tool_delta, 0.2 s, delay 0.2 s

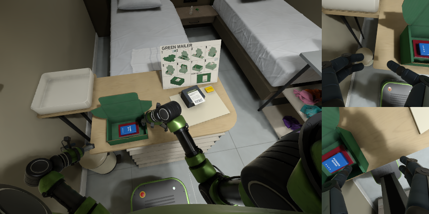R -33 743 338, 0 99 10, 98 2 -17, 110, tips 0 -64 145, 12 63 147, -12 63 147. L -405 739 232, -18 76 62, 98 6 21, 46, tips 0 33 130, 12 -31 130, -12 -31 131. Base. Head -10 58. Camera 864, 0 85 53, 100 0 0

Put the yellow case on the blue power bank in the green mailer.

R570625502495500537501i500501500m500501500 L500500500500500500501t500500500i500500500m500500500 B500500500 E501500
